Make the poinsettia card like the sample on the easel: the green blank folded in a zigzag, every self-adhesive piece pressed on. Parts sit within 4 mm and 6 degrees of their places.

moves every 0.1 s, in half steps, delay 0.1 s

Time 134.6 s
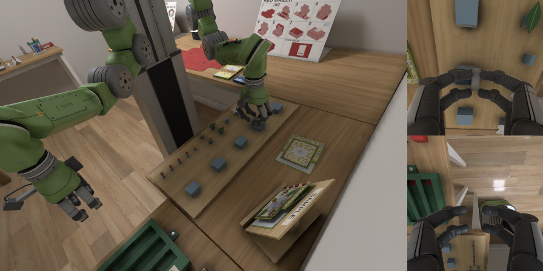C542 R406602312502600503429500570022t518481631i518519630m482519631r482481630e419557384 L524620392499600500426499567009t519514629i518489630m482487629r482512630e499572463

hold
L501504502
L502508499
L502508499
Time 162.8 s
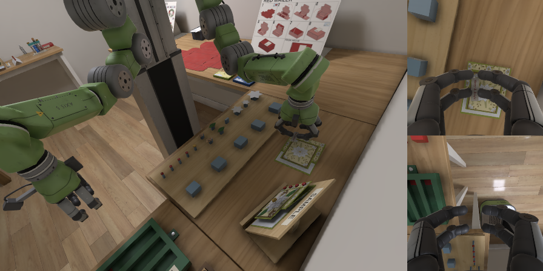C542 R406602312502600503429500571022t518481631i518519630m482519631r482481630e419557384 L553618366515596522582500443005t519511630i518490629m482488630r482512630e515573423

hold
L501498502500502500500
hold
Le496470506
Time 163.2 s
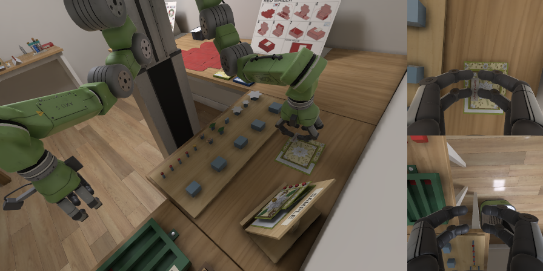C542 R406601312502600502429500571022t518481631i518519630m482519631r482481630e419557384 L553618365517597520577500436005t519511630i518490629m482488630r482512630e515574423

hold
hold
L500512504
L500526504
L500530504
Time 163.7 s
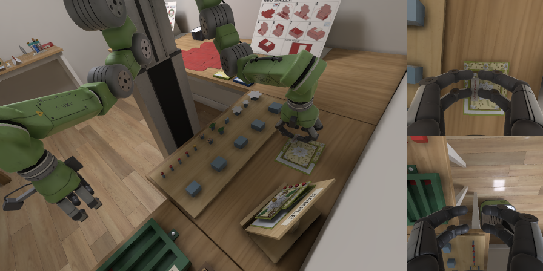C542 R406602312502600503429500571022t518481631i518519630m482519631r482481630e419557384 L553620365516597520577500436005t519511630i518490629m482488630r482512630e515574423

L500526504
L502522504
L501518502
L499510503t500502500i500498500m500500499r500500499
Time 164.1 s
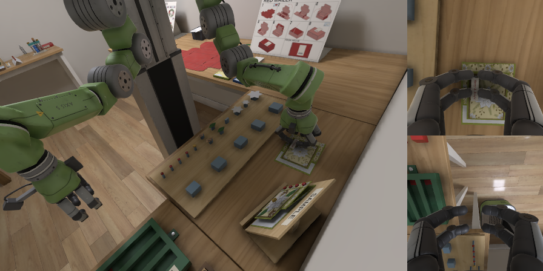C542 R406602312502600503429500571022t518481631i518519630m482519631r482481630e419557384 L553625365516597520577500436005t519511630i518490629m482488630r482512630e515575424

Lt500505501i500495501m500497500r500503500
Lt500507501i500493501m500495500r500505500
Li500494501m500495501r500505501
hold
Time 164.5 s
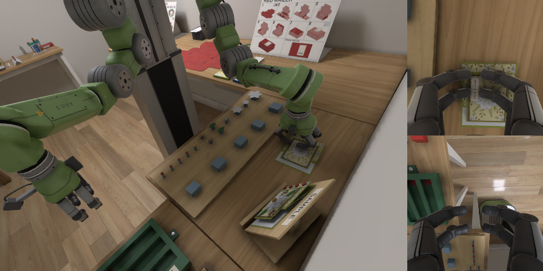C542 R406602312502600503429500571022t518481631i518519630m482519631r482481630e419557384 L553626365517597520577500436015t519516631i518485630m482485630r482515630e515576424

Lr500502500
Lm500499500
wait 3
L501494497490500503500
L502490490481500503500
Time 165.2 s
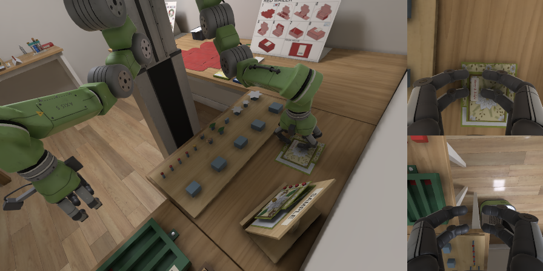C542 R406602312502600503429500571022t518481631i518519630m482519631r482481630e419557384 L553626365517597520577500436020t519518631i518482631m482482631r482518630e515576424

L502494486476502505500
L504498485471504506500
L505500484470502506500
L504500485473502505500
